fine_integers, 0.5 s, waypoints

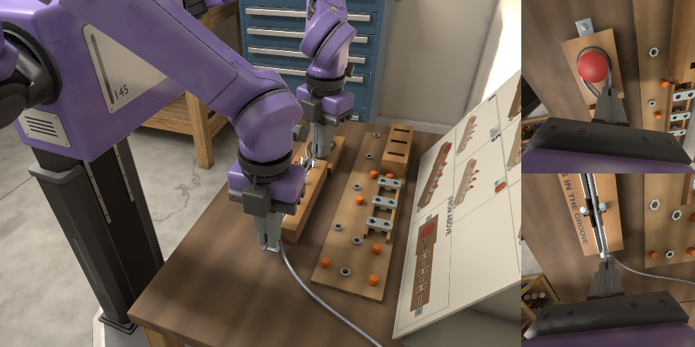R 444 -151 47, 0 0 -100, 100 4 0, 4. L 445 99 46, 0 -3 -100, 93 -37 1, 4. Base. Camera 623 -520 472, -36 71 -60, 91 42 -5
44384,-15065,4683,21781,22633,14,364,44481,9875,4639,25804,17565,-251,355,0,0,0

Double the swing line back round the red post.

44322,-15352,3673,21781,22634,12,0,44140,9844,3642,26965,16900,1046,0,-2,0,-3
